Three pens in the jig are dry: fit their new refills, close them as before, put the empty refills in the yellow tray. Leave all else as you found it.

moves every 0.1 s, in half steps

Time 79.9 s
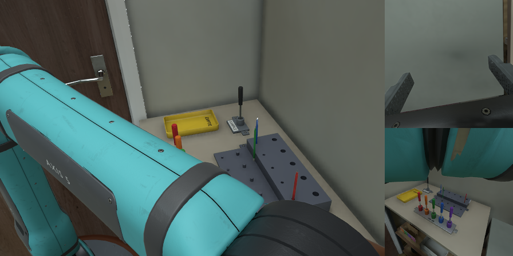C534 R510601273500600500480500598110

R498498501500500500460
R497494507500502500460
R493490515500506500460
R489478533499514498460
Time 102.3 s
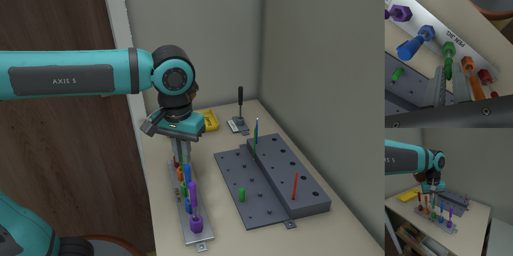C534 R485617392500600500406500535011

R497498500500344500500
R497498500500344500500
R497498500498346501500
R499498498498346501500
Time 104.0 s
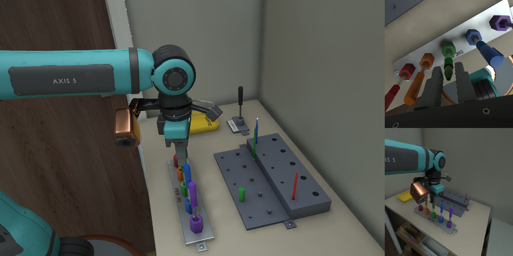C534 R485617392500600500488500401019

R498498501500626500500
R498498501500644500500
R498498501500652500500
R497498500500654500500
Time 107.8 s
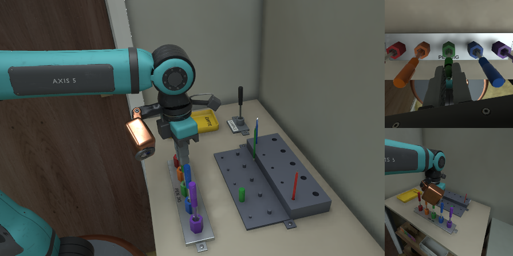C534 R485617392500600500543500410011

R497498500500400500500
R497498500500374500500
R497498500500356500500
R497498500500348500500
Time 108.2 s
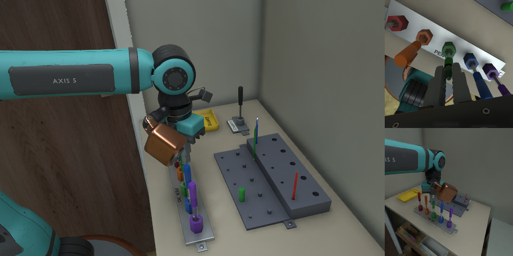C534 R485617392500600500586500449011

R497498500500346500500
R497498500500346500500
R497498500500346500500
R497498500500344500500
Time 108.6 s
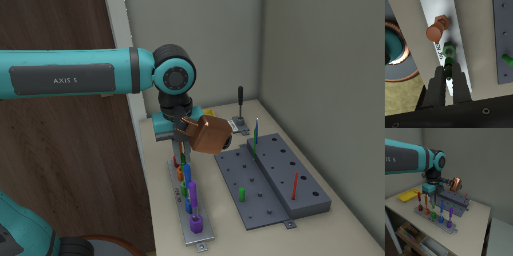C534 R485616392500600500596500529011

R497498500500344500500
R497498500500344500500
R497498500500346500500
R497498500502346499500
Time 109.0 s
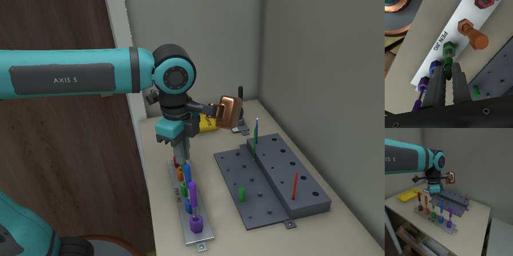C534 R485616392500600499543501590011

R497498500500346500500
R497498500500344500500
R497500500500344500500
R497500500501344502500
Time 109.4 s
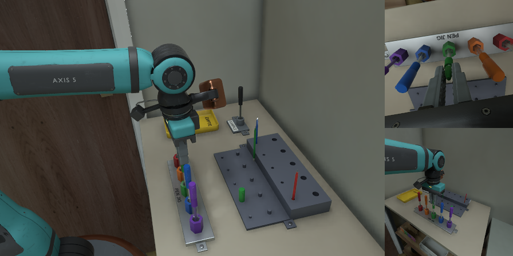C534 R485616392501600499462501593011

R497500500501346502500
R497500500501346502500
R497500500500346500500
R497500500500346500500
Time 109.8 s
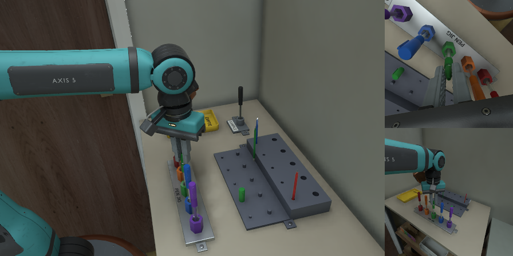C534 R485616392500600500406500535011

R497500500500344500500
R497500500498344501500
R499500498498344501500
R499500498498346501500
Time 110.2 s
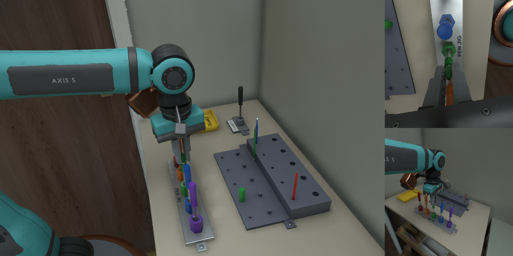C534 R485616392501600500411501454011

R499500498500346500500
R497500500500350500500
R497500500500372500500
R497500500498400501508
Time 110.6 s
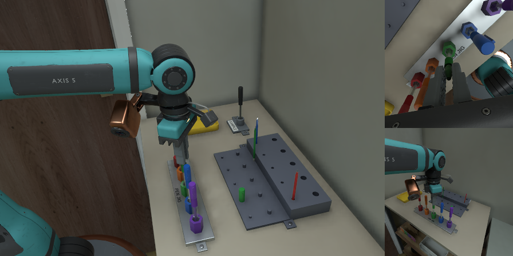C534 R485616392500600501472501404011

R497500500498438501500
hold
hold
hold
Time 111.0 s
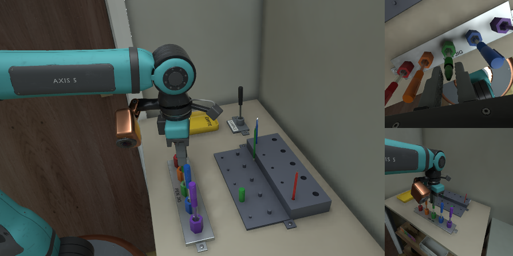C534 R485616392499600500498500400019

hold
hold
R500498500500528500500
R500498500500560500500
R500498500500600500500
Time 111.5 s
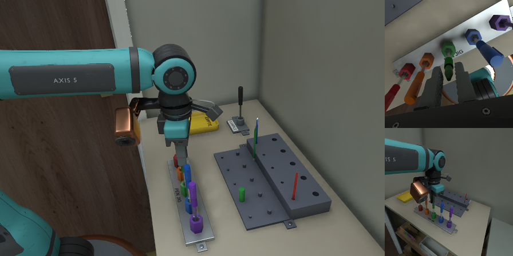C534 R485616392499600500488500401019

R497498500500628500500
R497498500499644498500
R497498500500652500500
R497498500502654499500
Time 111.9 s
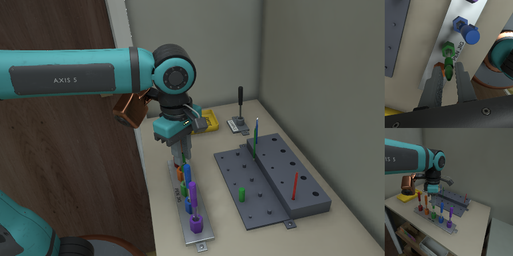C534 R485616392500600500426499433019

R499498498502654499500
R497498500502654499500
R497498500500654500500
R497498500500656500500
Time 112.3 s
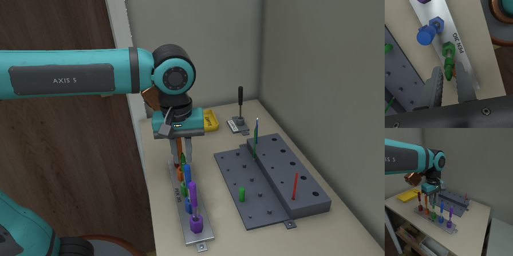C534 R485616392500600500400500499019

R497498500500656500500
R499498498499656498500
R497498500499654498500
R498498501499654498500
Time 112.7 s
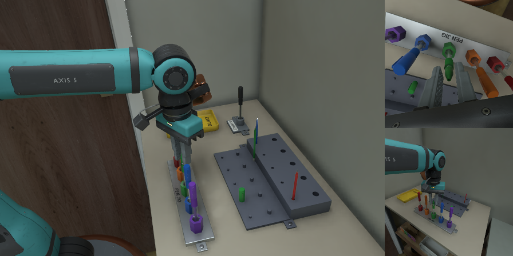C534 R485616392500600500440500580019

R498498501499654498500
R498498501499654498500
R499498498500654500500
R497498500500654500500
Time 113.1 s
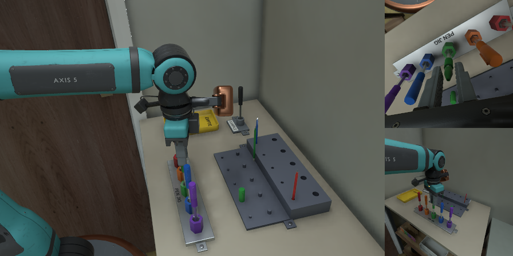C534 R485616392500600500518500598019

R497498500500656500500
R497498500499656498500
R497498500499656498500
R497498500499654498500
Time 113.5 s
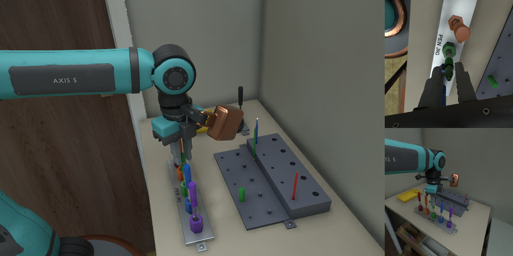C534 R485616392500600500585500553019

R497498500500654500500
R500498500500654500500
R500498500500654500500
R500498500498656501500
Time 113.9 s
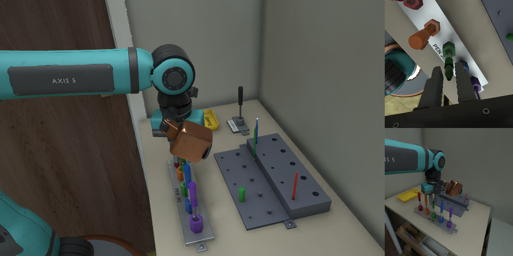C534 R485616392500600500599500483019

R497498500498650501500
R497498500501630502500
R497498500500600500500
R497498500500562500500
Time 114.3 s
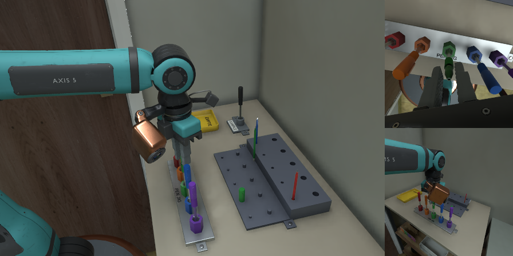C534 R485616392500600500553500415019

hold
hold
R499498498501502502490
hold
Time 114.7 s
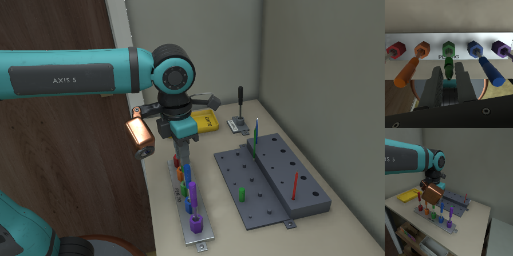C534 R485616392500600500541500409011

hold
hold
R498498501500500500497
hold
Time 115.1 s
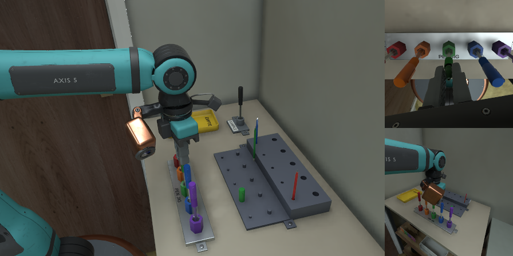C534 R485616392499600500541500409011

hold
hold
R497498500
R497498500500486500500
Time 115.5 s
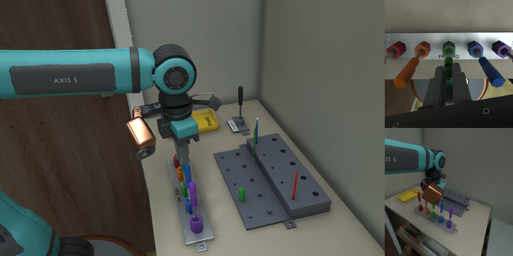C534 R485616392499600500541500409011

R497498500502460499500
R497498500502426499500
R497498500502394499500
R497498500499372498500
